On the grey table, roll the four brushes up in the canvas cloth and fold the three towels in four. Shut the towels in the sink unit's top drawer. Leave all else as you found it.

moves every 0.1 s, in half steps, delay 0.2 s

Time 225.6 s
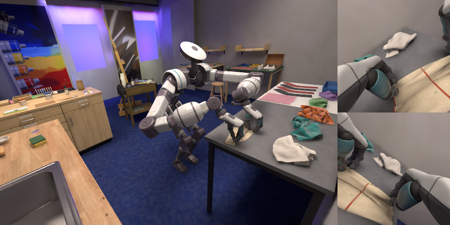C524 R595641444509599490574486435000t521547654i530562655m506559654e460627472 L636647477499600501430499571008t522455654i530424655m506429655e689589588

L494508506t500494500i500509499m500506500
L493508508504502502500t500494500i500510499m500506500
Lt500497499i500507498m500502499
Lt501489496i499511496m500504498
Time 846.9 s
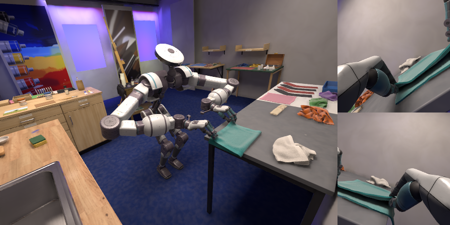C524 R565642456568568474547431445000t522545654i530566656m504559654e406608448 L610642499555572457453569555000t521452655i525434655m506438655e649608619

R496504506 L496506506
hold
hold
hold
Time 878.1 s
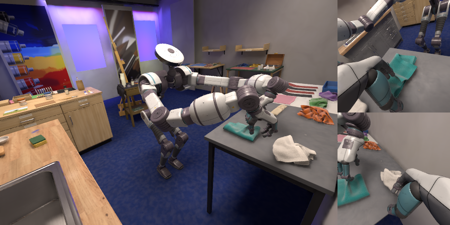C524 R609614415495596527599509486037t521529653i529587655m506586654e487599441 L640629476512599503597487520077t521492653i530394654m505393654e645593582

L475500514500464500500t500491500i500511500m500510500
L477500514500464500500t500491500i500506500m500510500
L475502514500464502500t500491500i500505500m500505500
L475500514500464502500t500497500i500504500m500504500
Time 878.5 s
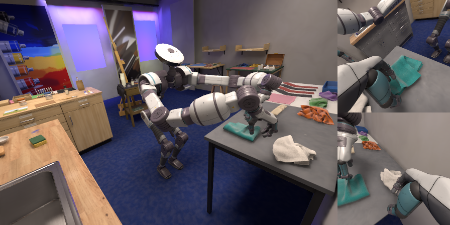C524 R609613415495596527599509486037t521529653i529587655m506586654e487598441 L635627479513599506590485542051t521479653i530409654m506407654e647592591

L475500514498464502500t500497500
L475498514498464500500t500498500
L475500516500464500500t501491498i500505499m500504499e509494541
L475500514500466502500t500499500i501500500m501500500e507492537
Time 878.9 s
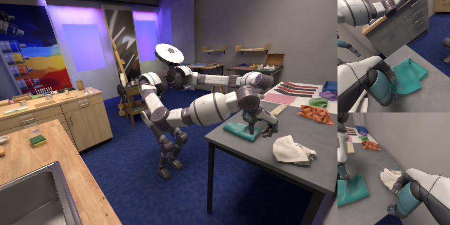C524 R609614415495596527599509486037t521529653i529587655m506586654e487599441 L629627482510599509573486567037t521472653i529414654m506414654e650593601

L477500514500466502500t500501500i500499500m500499500
L477500512500466502500
L483502509500478500500
hold
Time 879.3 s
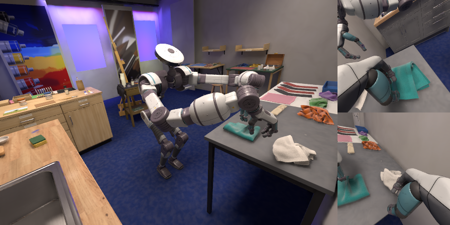C524 R609614415495596527599509486037t521529653i529587655m506586654e487599441 L624627485507599512554486583034t521469653i530415654m506414654e651592608

hold
hold
hold
L504504504498486500500t500499500i500501500m500501500
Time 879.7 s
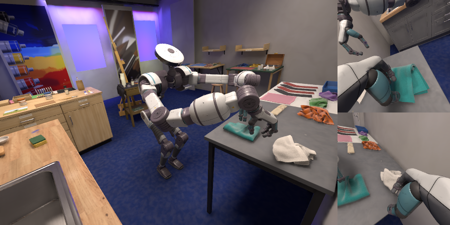C524 R609614415495596527599509486037t521529653i529587655m506586654e487599441 L623627486507599512549486586035t521470653i530415654m506414654e651592609

L505510508496470500500t500499500i500499500m501500500
L505514510494464500500t501493499i500504500m500502500
L505514508494464500500t500499500i500500501m500501500
L505514508494464500500t500499500i501500500e502500532
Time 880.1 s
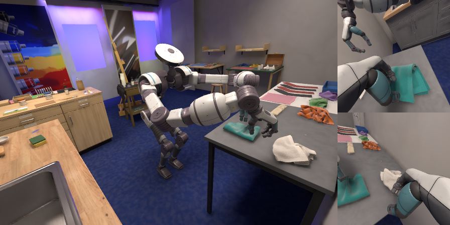C524 R609614415495596527599509486037t521529653i529587655m506586654e487599441 L623629487505599511536487592034t521469653i530415654m506414654e652593614

L503514508494464500500t500490498i500506498m500504499e502496530
L505514510494464500500t500501501i500502500m500501501
L505514510494466500500t500499500i500501500m500501500
L505514508494466502500t500493498i500505499m500503499
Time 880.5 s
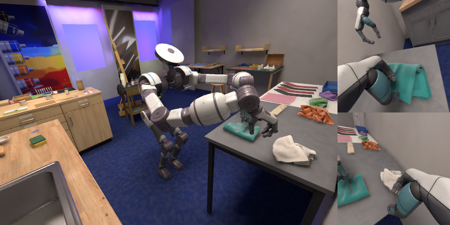C524 R609614415495596527599509486037t521529653i529587655m506586654e487599441 L624631489503600508511491599023t522462652i530419654m506417654e652593620

L505514508496464500500t500502500i500499500m500501500
L505514508496464500500
L503512508494464500500
L505514510494464500500e499502510
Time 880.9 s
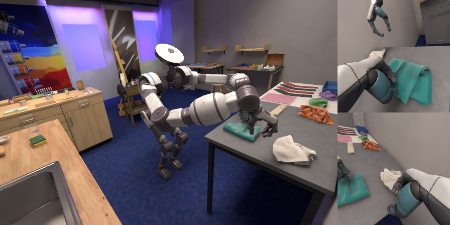C524 R609614415495596527599509486037t521529653i529587655m506586654e487599441 L625634490501600506489495599019t522460652i530422653m506419654e652594623

L505514510496464500500
L505514508496464500500
L503518508496466500500
L503534508498480498500
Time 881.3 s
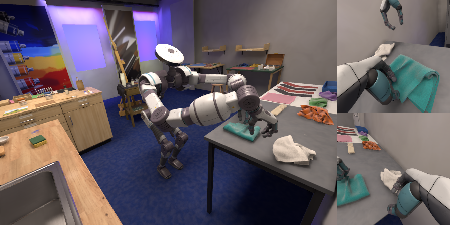C524 R609614415495596527599509486037t521529653i529587655m506586654e487599441 L626637492500600502463498593027t522466653i530418654m506418654e652595625

L503548508
L502540506
L500520502500500500500
L500512500
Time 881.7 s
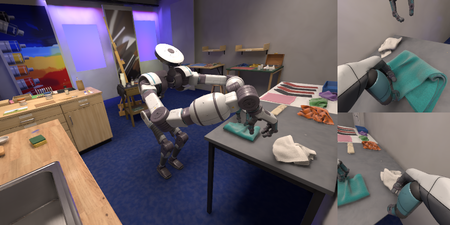C524 R609614415495596527599509486037t521529653i529587655m506586654e487599441 L627643494500600500449500586027t522466653i530418654m506418654e651599626

L500514500i500500501
hold
Li500499501
hold
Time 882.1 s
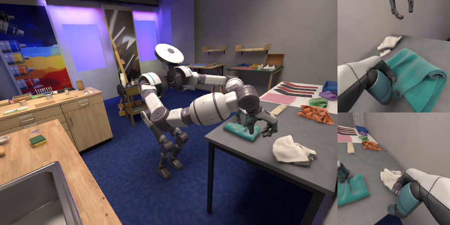C524 R609613415495596527599508486037t521529653i529587655m506586654e487599441 L627646494500600499449501586027t522466653i530419654m506418654e651600627

hold
Lt500498500i500503500m500503500
Lt500496500i500505500m500505500
Li500505500m500505500
Lt500497501i500500499m500505500
Lt500497500i500499499m500505500
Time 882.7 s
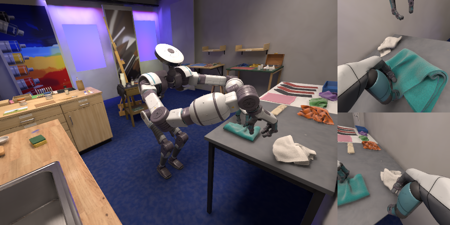C524 R609614415495596527599509486037t521529653i529587655m506586654e487599441 L627645494500600499449501586022t522463653i530420655m506422655e651600627

Lt500496500m500505500
Lt500495500i500499501m500505500
Li500498501m500505500
Lt500495500m500505500
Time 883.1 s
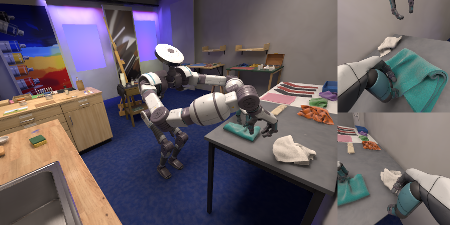C524 R609613415495596527599509486037t521529653i529587655m506586654e487599441 L627646494500600499449501586015t522459653i530419654m506429655e651600627

Lt500495500m500505500
Lt500495500m500506500
Lt500495500m500506500
Lt500494499
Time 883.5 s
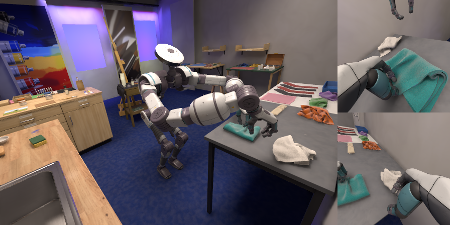C524 R609613415495596527599509486037t521529653i529587655m506586654e487599441 L627646494500600499449501586008t522455654i530419655m506434655e651600627

Lt500494499i500499500
Lt499494499
Lt499494499
Lt500498499m500502499
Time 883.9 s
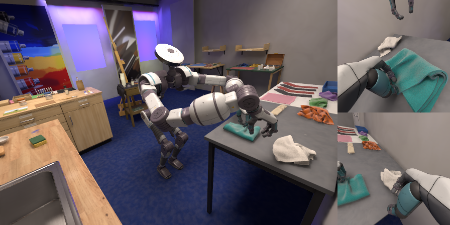C524 R609613415495596527599509486037t521529653i529587655m506586654e487599441 L627646494500600499449501586001t522450654i530419654m506438655e651600627

Lt501493498i500504500m500504498
Lt501488495i500508498m501505497
Lt502485494i500510497m501506497
hold
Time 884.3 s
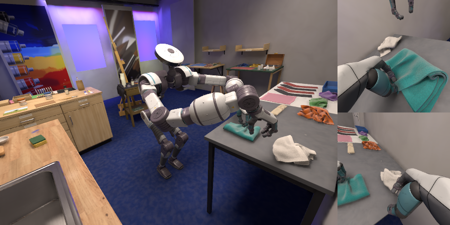C524 R609613415495596527599509486037t521529653i529587655m506586654e487599441 L627646494500600499449501586000t522446653i530419654m506440655e651600627

hold
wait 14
L496498502e502490498
L494486504
L492478503
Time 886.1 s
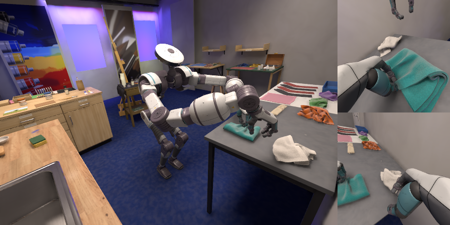C524 R609614415495596527599509486037t521529653i529587655m506586654e487599441 L627645494500600499449501586000t523443651i530421653m506441654e651600627

L494476504t500489496
L496482502
L500492500
Li499508498
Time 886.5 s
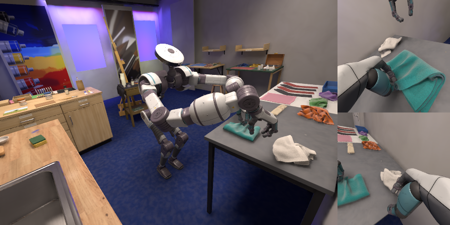C524 R609614415495596527599509486037t521529653i529587655m506586654e487599441 L626641495500600500449500586000t523443651i530421653m506441654e651598627

hold
hold
hold
hold
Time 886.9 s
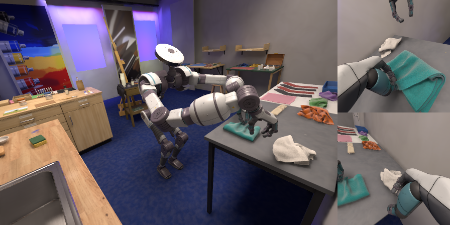C524 R609614415495596527599509486037t521529653i529587655m506586654e487599441 L626641494500600500449500586000t523443652i530421654m506441654e651598626

hold
L486494505496502498500
L473486510490504495500
L467482514488504493500
L469482514490504493500
L471492512490504495500
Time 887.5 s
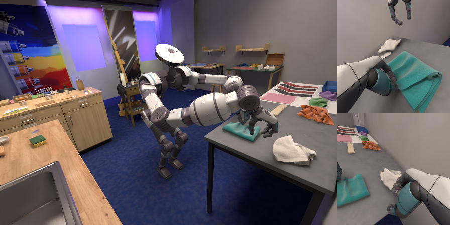C524 R609614415495596527599509486037t521529653i529587655m506586654e487599441 L623639495502600496451505587000t523443651i530421654m506441654e651598629

L473502510490504495500
L473506510490504495500e499502518
L473506510490504495500
L473504510490504495500
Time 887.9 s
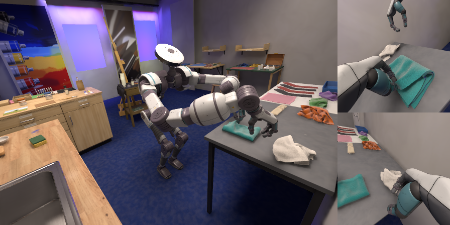C524 R609614415495596527599509486037t521529653i529587655m506586654e487599441 L617638498506599489454513588000t523443651i530421654m506441654e651599632

L475508508490502495500
L483514507488502495500
L490522505488500495500
L498518504
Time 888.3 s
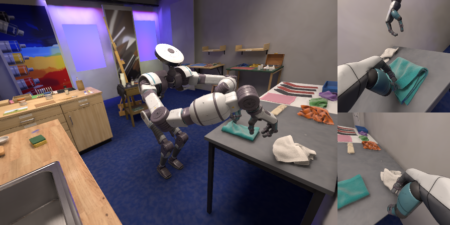C524 R609614415495596527599509486037t521529653i529587655m506586654e487599441 L612638499509598482456520587000t523442651i530421654m506441654e650600634

hold
hold
L500500500
Lt500490496m500504498
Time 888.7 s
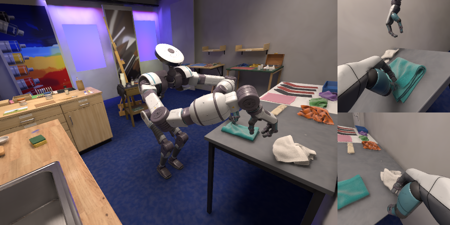C524 R609614415495596527599509486037t521529653i529587655m506586654e487599441 L611642500511597477456526586000t523442651i530420654m506441654e650603637

Lt500498498i500505498m500497499
Lt499514501i500500499m500485501
Lt499521502i500496501m500481501
Lt499525502i500495501m500485501
Lt499515501i500496501m500488500
